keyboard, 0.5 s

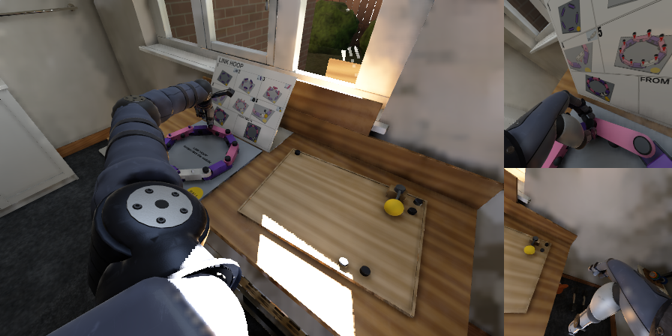R 427 223 90, 0 100 0, 83 0 56, 96, tips 15 -12 123, 21 106 124, 4 106 125, -13 107 122, -28 104 102. L -183 495 811, 0 100 0, 25 0 -97, 15, tips 15 -32 124, 24 -61 125, 6 -62 125, -10 -40 62, -21 -39 56. Head 56 43. Camera 1284, 0 68 73, 100 0 0

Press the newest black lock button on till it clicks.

L> r3 x14 index 0 1 0 ring 0 -1 -4 little -1 0 -2
